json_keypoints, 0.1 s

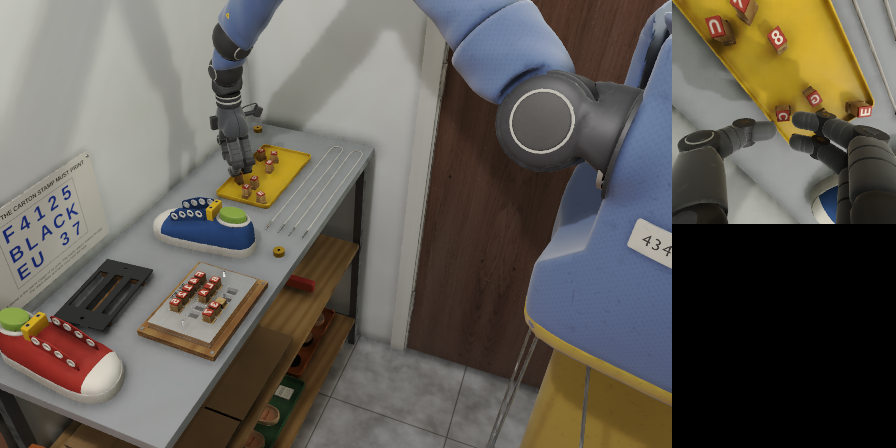R -20 -1007 871, 1 0 -100, 39 92 0, 16, tips 0 -20 159, 15 18 160, -15 18 160. Base. Camera 856 -39 1670, -64 -47 -60, -61 80 2
{"arm": {"points": [-20.4, -1007.5, 991.1, -26.5, -1023.6, 871.1, -12.7, -990.9, 871.2], "thumb": [0.0, -20.1, 158.8], "index": [15.2, 18.3, 160.3], "middle": [-15.2, 17.6, 160.1]}, "base": [0.0, 0.0, 0.000]}

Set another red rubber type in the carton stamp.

{"arm": {"points": [-20.0, -1007.9, 988.9, -26.0, -1024.0, 868.8, -12.1, -991.2, 869.0], "index": [15.2, 19.2, 160.3], "middle": [-15.2, 17.5, 160.2]}, "base": [0.1, 0.0, 0.000]}
